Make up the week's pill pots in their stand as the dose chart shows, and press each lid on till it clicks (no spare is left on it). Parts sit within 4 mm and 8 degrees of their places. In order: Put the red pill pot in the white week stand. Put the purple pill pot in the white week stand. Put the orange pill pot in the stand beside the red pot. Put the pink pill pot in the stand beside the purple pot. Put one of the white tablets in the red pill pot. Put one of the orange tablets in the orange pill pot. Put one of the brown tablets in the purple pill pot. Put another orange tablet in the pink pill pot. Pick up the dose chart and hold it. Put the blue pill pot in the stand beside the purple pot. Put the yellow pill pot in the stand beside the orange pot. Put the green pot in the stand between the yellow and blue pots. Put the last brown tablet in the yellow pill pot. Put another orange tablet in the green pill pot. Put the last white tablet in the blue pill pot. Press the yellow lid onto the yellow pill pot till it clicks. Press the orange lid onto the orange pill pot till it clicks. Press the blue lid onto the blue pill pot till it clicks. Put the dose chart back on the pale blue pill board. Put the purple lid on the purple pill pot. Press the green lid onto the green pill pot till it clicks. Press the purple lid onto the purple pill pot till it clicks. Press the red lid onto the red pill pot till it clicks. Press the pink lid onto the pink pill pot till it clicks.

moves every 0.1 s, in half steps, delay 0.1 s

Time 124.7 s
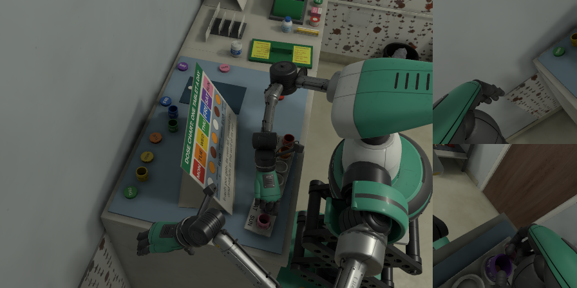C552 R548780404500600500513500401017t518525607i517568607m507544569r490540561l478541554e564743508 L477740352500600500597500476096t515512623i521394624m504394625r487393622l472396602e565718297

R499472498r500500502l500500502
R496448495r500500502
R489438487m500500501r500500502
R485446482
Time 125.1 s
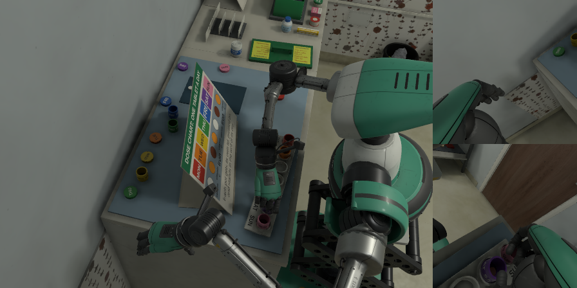C552 R548776404499600500513500401016t518525606i517569608m507544574r490540564l478539559e563741507 L477740352500600500597500476096t515512623i521394624m504394625r487393622l472396602e565718297

R490466484
hold
hold
hold
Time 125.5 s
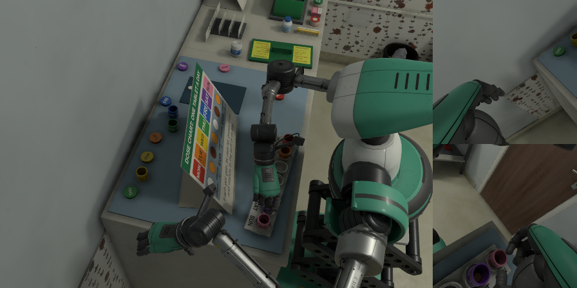C552 R545767401500600500513500401016t518525606i517569608m507544574r490540566l478539559e561738503 L477740352500600500597500476096t515512623i521394624m504394625r487393622l472396602e565718297

Rt503502501i499503502m500500501
Rt524513503i499521508m499499515r500499507l500500501
Rt542532496i501548505m497529545r498506532l500500516
Rt543549482i504558494m497582543r494546553l492522540
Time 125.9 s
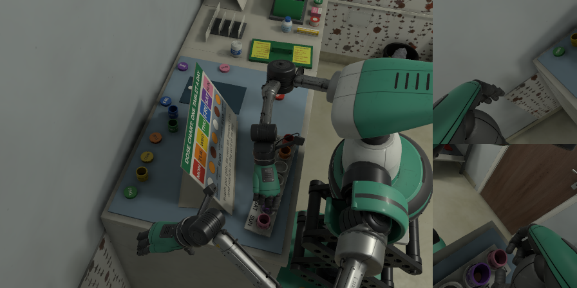C552 R545767401500600500513500401016t525529609i516576612m506542579r490540567l478539560e561738503 L477740352500600500597500476096t515512623i521394624m504394625r487393622l472396602e565718297

Rt522556470i508544486m499601511r490596529l483566535
Rt494549470i508522488m501573484r493591500l479578508
Rt487529481i506511491r500555477l489553488
Rt491512492i503504496m500506495l498517489
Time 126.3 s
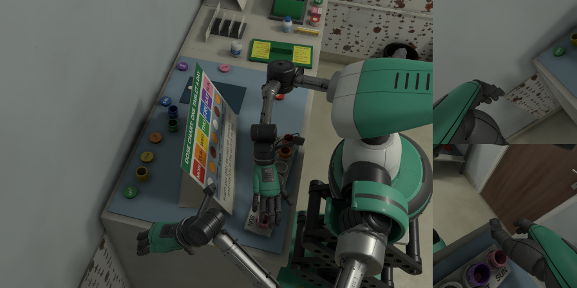C552 R545767401500600500513500401033t567591582i523636604m504641613r481626613l462599602e561738503 L477740352500600500597500476096t515512623i521394624m504394625r487393622l472396602e565718297

Rt497499503i502494505m500480512r501495503
Rt495489513i502484514m500424514r504447521l503478512
Rt487482517i503479516m501398476r508404497l512436505
Rt478480514i502478513m501424441r508413454l517425473
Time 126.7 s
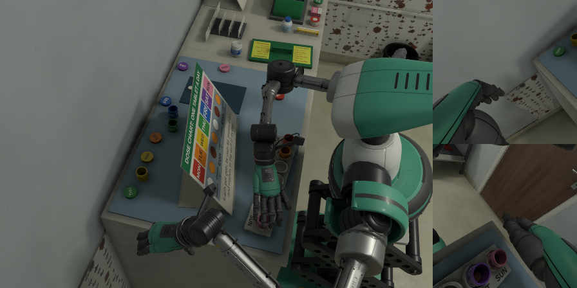C552 R545767401500600500513500401011t555599581i527633607m504615624r483624613l461611595e561738503 L477740352500600500597500476096t515512623i521394624m504394625r487393622l472396602e565718297

Rt483487507r510455443l512450452
Ri500492504r502493465l507486462
Rm500501494r499500487l502501485
Rt499498501r499500494l501501495
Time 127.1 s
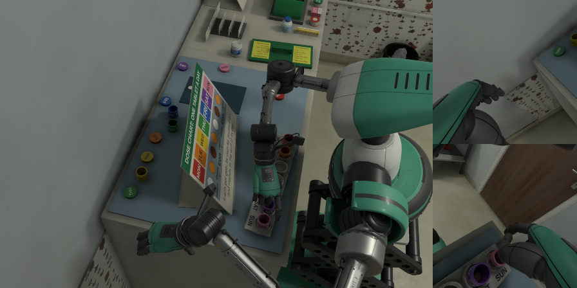C552 R545767401500600500513500401000t534580594i529611620m505540566r491537565l477536559e561738503 L477740352500600500597500476096t515512623i521394624m504394625r487393622l472396602e565718297

R498504513502500499500t499498500
R493510539504500501500t500499500
R488518562509500501500t499500500e523496540
R488522577511500500500e530496548
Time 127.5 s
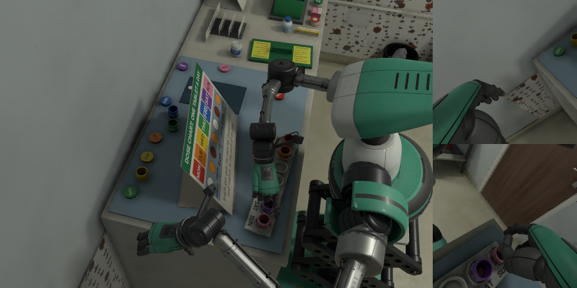C552 R545768405500600501513502401000t533578594i529610621m505540564r490537559l478537554e562738506 L477740352500600500597500476096t515512623i521394624m504394625r487393622l472396602e565718297

R487530571508500499500e533504543
R491542552
R498546529
R500544511
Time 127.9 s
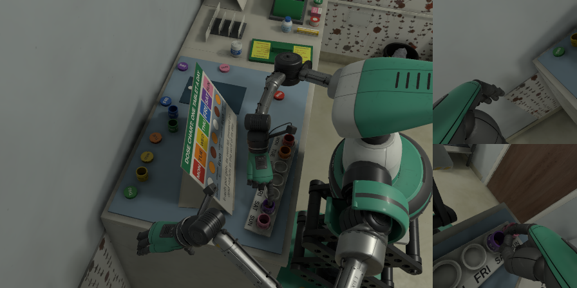C552 R542773418500600506512506401000t532578595i529610621m505540564r490537559l478537554e569739515 L477740352500600500597500476096t515512623i521394624m504394625r487393622l472396602e565718297

R501534502
R500522500
R500510500
R500504500
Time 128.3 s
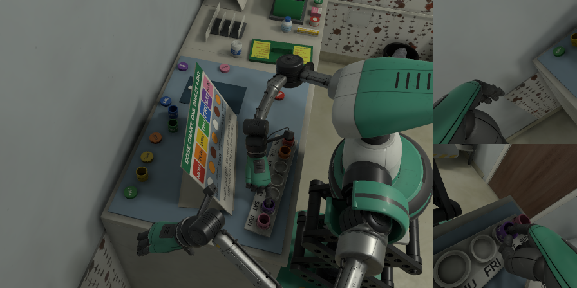C552 R542782420500600507513507401000t532578595i529610621m505540564r490537559l478537554e571742516 L477740352500600500597500476096t515512623i521394624m504394625r487393622l472396602e565718297

R502502499
hold
R503500497i499500500
hold
R504500499
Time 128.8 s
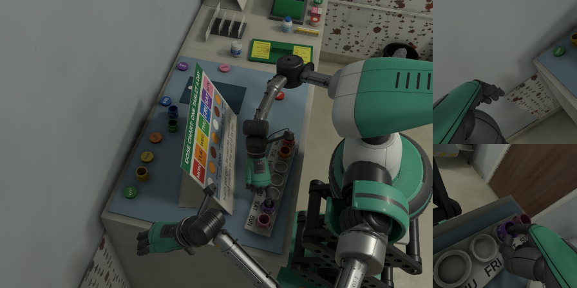C552 R542782420500600507512507401000t532578595i529610621m505540564r490537559l478537554e571743516 L477740352500600500597500476096t515512623i521394624m504394625r487393622l472396602e565718297

hold
R502496499i500499500
R500488500i501499500
R500470500
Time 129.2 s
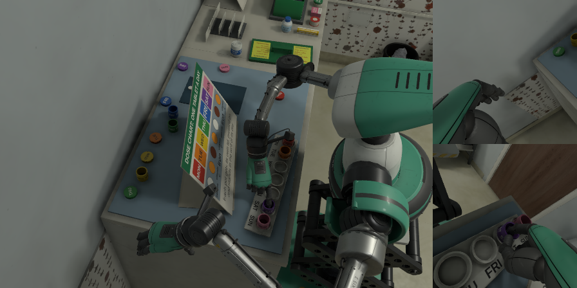C552 R543782420500600507512507401000t532578595i528610621m505540564r490537559l478537554e571743516 L477740352500600500597500476096t515512623i521394624m504394625r487393622l472396602e565718297

R500450500
R503442484i500501500
R505446456498500501500e469474469
R509460437496500499500e464480460
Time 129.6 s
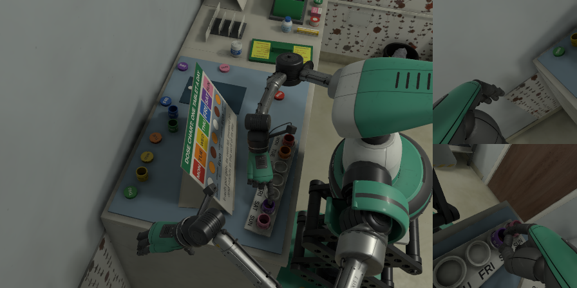C552 R543773419500600507513507401000t532578595i529610621m505540564r490537559l478537554e569739515 L477740352500600500597500476096t515512623i521394624m504394625r487393622l472396602e565718297

R510476433491500499500e470492458
R508488442491500499500
R508490452494500500500
R507494468496500499500
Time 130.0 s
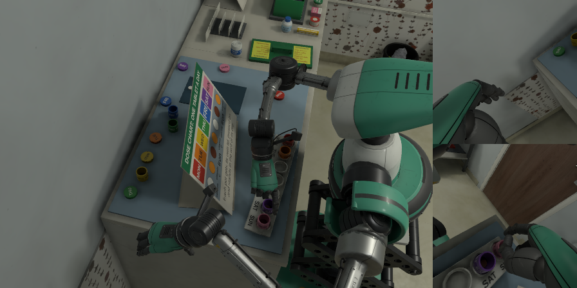C552 R544767405500600502513502401000t532578595i529610621m505540564r490537559l478537554e562737506 L477740352500600500597500476096t515512623i521394624m504394625r487393622l472396602e565718297

R503498484
hold
hold
hold
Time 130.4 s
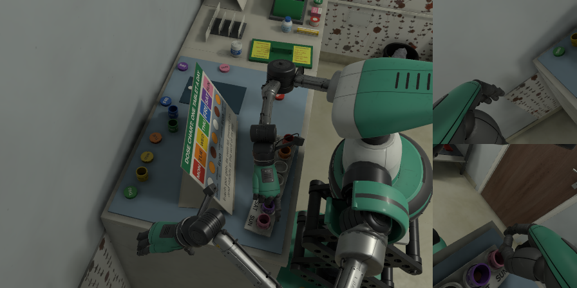C552 R545767401500600500513500401000t532578595i529610621m505540564r490537559l478537554e561737503 L477740352500600500597500476096t515512623i521394624m504394625r487393622l472396602e565718297

Rt500498502i499500500
Rt499484516i496499501m500500501r500501500
Rt494458529i491497502m501501505r500501501l500500501
Rt489433527i491496502m501501506r500502505l501500502
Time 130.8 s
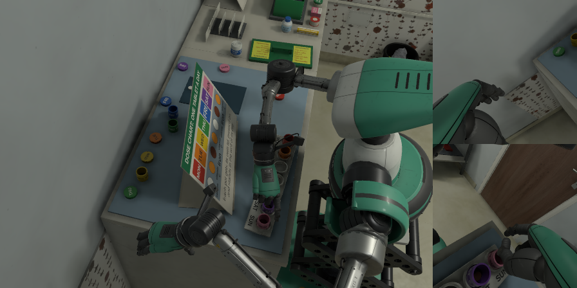C552 R545767401500600500513500401000t532569605i526610622m505540565r490538559l478537554e561737503 L477740352500600500597500476096t515512623i521394624m504394625r487393622l472396602e565718297

Rt486429512i492496501m501502508r500501504l501501504
Rt488451500i495498500
Ri497499500m500502504r500500502
Rt497491497m500501501
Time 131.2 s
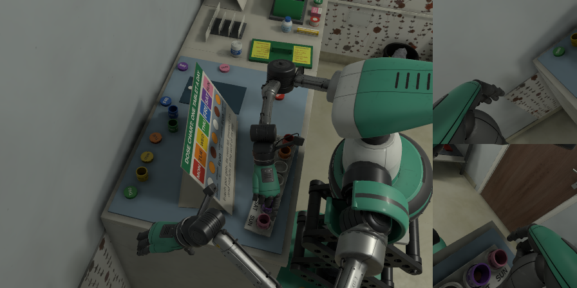C552 R545767401500600500513500401066t517494625i516606623m506542573r490539563l478538558e561737503 L477740352500600500597500476096t515512623i521394624m504394625r487393622l472396602e565718297

Rt499496499l501501501
Rr500501501
Rr500501501l500501501
Rr500501501l500500501
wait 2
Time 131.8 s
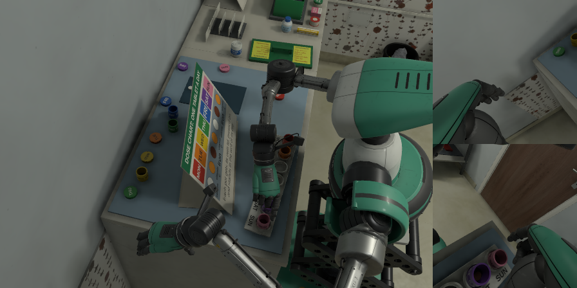C552 R545767401500600500513500401072t515488623i515605623m506543574r490540566l479539560e561737503 L477740352500600500597500476096t515512623i521394624m504394625r487393622l472396602e565718297

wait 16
R499508532500502500500t500504501i500489502
R499518568t500510501i500483500
R501522597500504500500t500511501i500484495
R504518609500506500500t500511500i500487488e570506587
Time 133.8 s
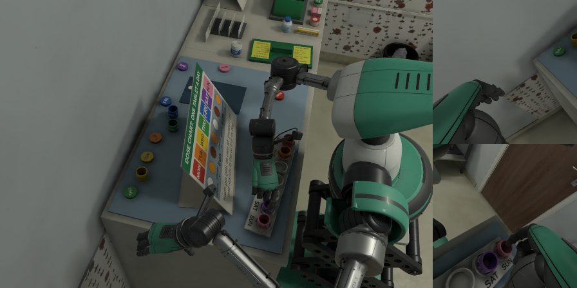C552 R545769410500600500511500401057t515495624i515591624m506543574r490540566l479539560e564739509 L477740352500600500597500476096t515512623i521394624m504394625r487393622l472396602e565718297

R505512613500508500500t500510495i501489485e580498586
R505506613502510499500t500512487i501490489
R503500614502512499500t500512484i501490495
R502498616501514497500t501510488i501492499
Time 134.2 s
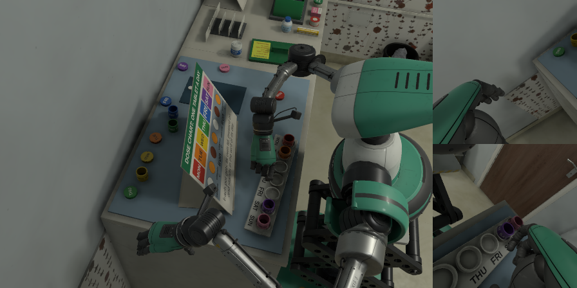C552 R546772431500600500506500400037t516508619i516577609m506543574r490540566l479539560e581739527 L477740352500600500597500476096t515512623i521394624m504394625r487393622l472396602e565718297

R502498616501516497500t501511494
R500496617502518499500t501510498
R498496616500522500500t500501499i501497499l500500499
R496496617500526500500i500499500l501500500
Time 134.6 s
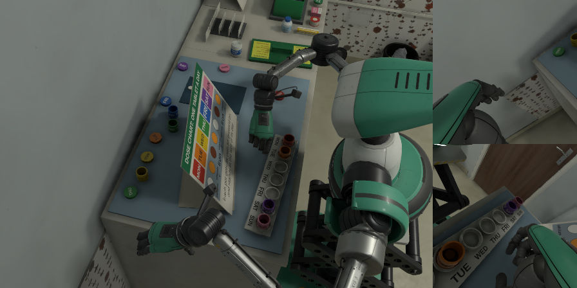C552 R546771459500600500492500400018t517523607i517569608m506543574r490540566l479539560e602737539 L477740352500600500597500476096t515512623i521394624m504394625r487393622l472396602e565718297

R493496615502530499500t500500499l501500500
R492494613501534497500t500504500i499501500
R488494613501538497500t500501500i500500499
R484496612502538499500t500503499i500496498m500500498r500500499l500500499
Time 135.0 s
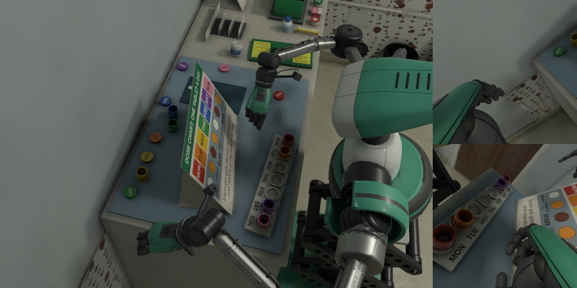C552 R545770483500600499469500405017t517524606i517568608m506543574r490540566l479539560e622730543 L477740352500600500597500476096t515512623i521394624m504394625r487393622l472396602e565718297

R480498609502538499500t501502500i500501500m500501500r500500501l499500500
R476500604500540500500m500500501r500500501
R471502602500540500500l500500501
R464502600503540501500l501500500
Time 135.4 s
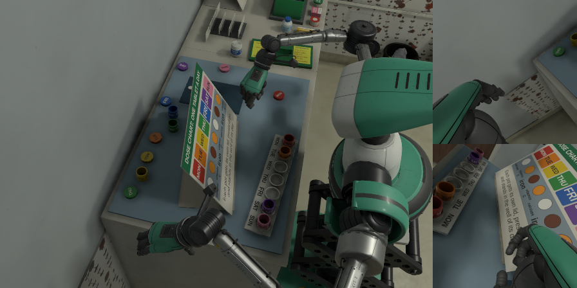C552 R540770506500600499443499418016t517526606i517568607m506543574r490540566l478539560e633726543 L477740352500600500597500476096t515512623i521394624m504394625r487393622l472396602e565718297

R455506597503540501500
R445508595502540499500
R434514588502538499500
R423518579503538501500e448518502
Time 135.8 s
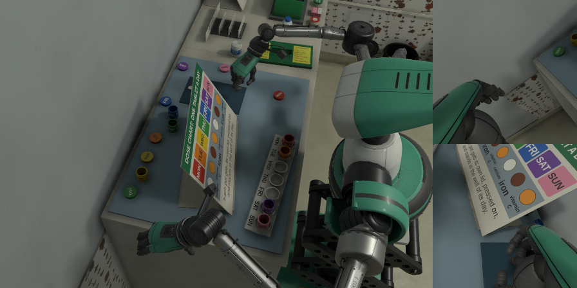C552 R531771527501600499422500437016t517526606i517569607m506543574r490540566l479539560e631726543 L477740352500600500597500476096t515512623i521394624m504394625r487393622l472396602e565718297

R412522568503536501500
R405522560503534501500
R407526549503528501500
R412522539503524501500
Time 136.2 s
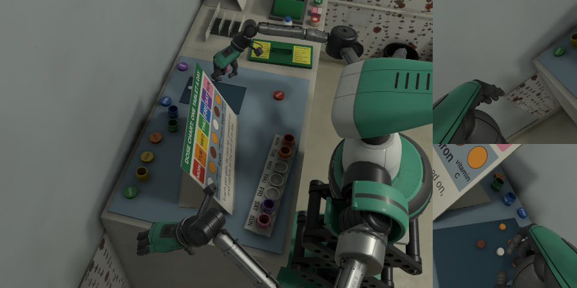C552 R515775540501600499410500457016t517526606i517569607m506543574r490540566l479539560e618731543 L477740352500600500597500476096t515512623i521394624m504394625r487393622l472396602e565718297

R425520527503518501500
R440516517503512501500
R465508509
R485502501501502502500
